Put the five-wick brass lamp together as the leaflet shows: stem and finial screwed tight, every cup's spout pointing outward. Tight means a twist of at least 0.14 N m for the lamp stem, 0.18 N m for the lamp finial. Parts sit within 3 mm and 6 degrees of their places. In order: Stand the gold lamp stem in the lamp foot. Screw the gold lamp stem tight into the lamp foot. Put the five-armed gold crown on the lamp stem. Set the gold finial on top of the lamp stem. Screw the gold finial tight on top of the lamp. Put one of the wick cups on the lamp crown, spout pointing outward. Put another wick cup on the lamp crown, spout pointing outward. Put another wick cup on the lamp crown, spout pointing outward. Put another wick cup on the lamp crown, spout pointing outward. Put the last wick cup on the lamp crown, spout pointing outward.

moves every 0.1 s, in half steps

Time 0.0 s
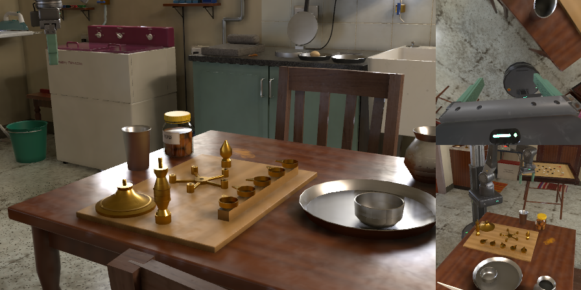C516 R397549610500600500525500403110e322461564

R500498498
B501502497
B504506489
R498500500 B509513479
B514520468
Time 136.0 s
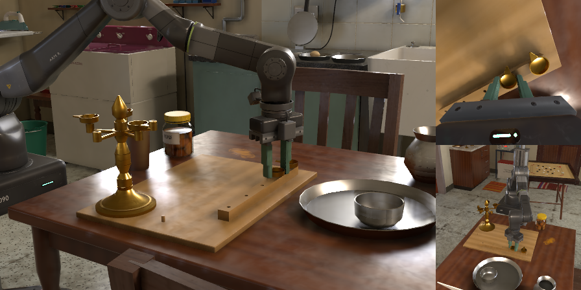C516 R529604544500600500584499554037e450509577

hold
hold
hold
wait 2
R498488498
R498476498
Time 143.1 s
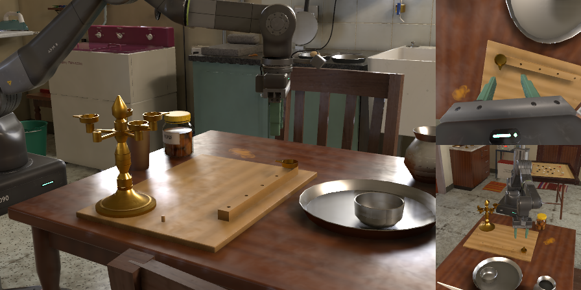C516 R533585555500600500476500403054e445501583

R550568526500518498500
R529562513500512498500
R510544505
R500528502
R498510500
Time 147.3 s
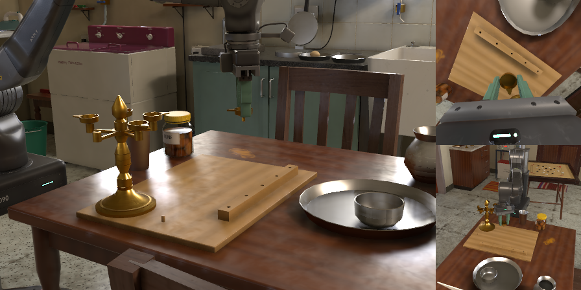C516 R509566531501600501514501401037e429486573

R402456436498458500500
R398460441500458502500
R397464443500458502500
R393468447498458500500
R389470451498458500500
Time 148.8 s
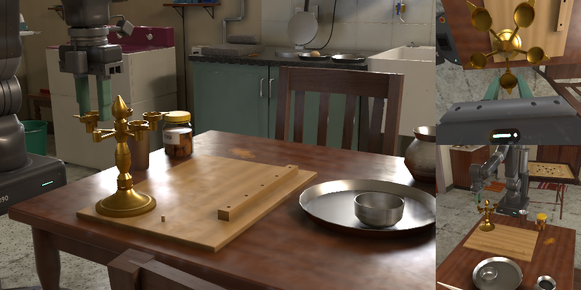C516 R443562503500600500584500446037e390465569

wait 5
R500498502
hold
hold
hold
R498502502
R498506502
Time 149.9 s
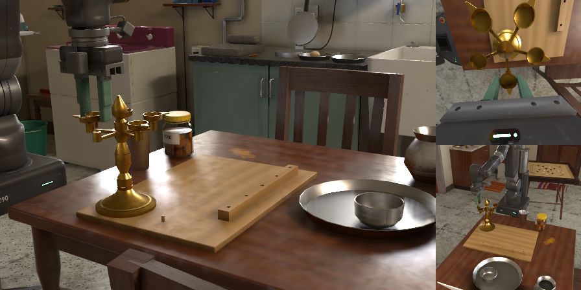C516 R443562504500600500584500446037e390465569

R498508502
R500506502
R500506502
R498508502
R498508502
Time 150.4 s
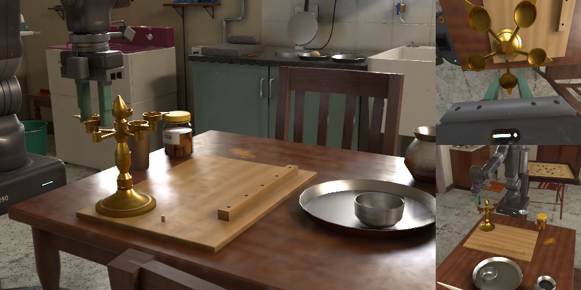C516 R443564504500600500584500446037e391465569

R498510502
R498508502
R498508502
R498506502
hold
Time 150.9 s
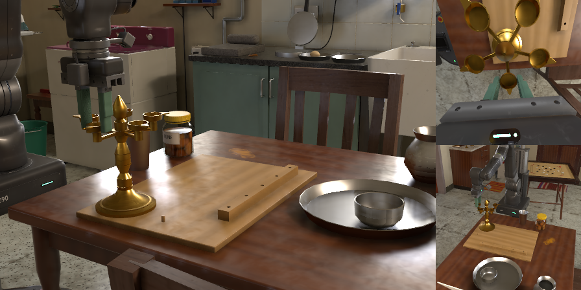C516 R443567504500600500584500446037e392466568

hold
R498500502500500500517
hold
hold
hold
R500500500
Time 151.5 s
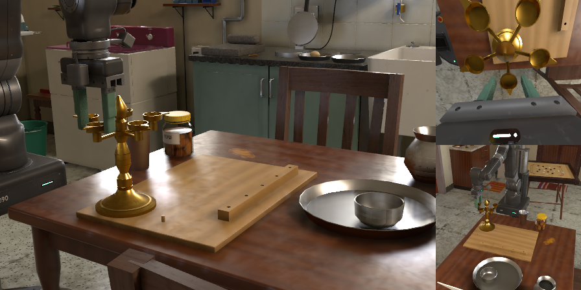C516 R443567504500600500584500446054e392466568

hold
hold
R498498502
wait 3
R498486502
R498470500
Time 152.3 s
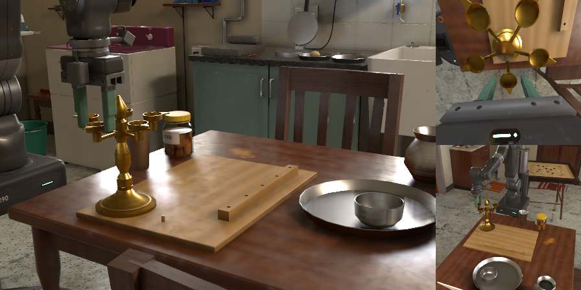C516 R443565504500600500584500446054e391466568

R498446498
R493426495
R486414481
R477416468
R475432464
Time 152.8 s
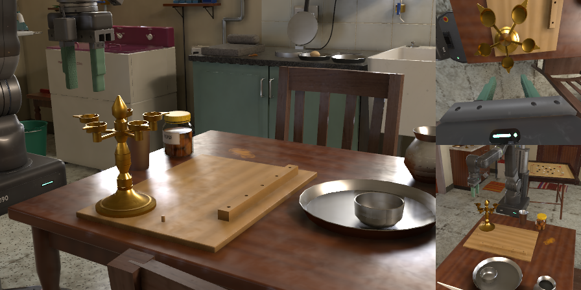C516 R440547500500600500584500446054e386464571

R475452466
R482470474
R488482483
R493492495
hold
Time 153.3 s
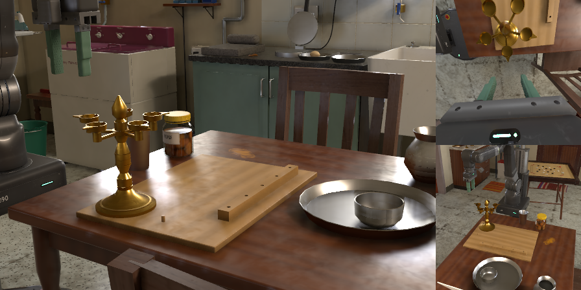C516 R436540493500600500584500446054e385464569

hold
hold
hold
hold
hold
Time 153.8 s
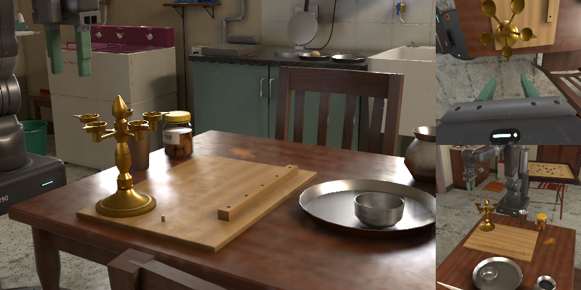C516 R436540494500600500584500446054e385464569

hold
hold
hold
hold
hold
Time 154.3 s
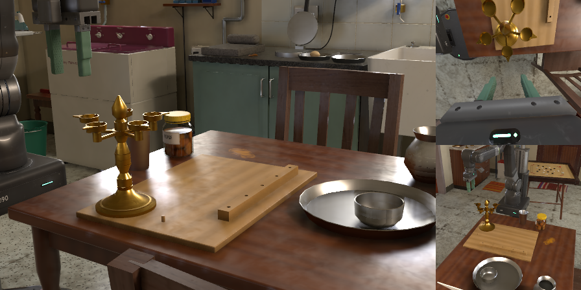C516 R436540494500600500584500446054e385464569

done
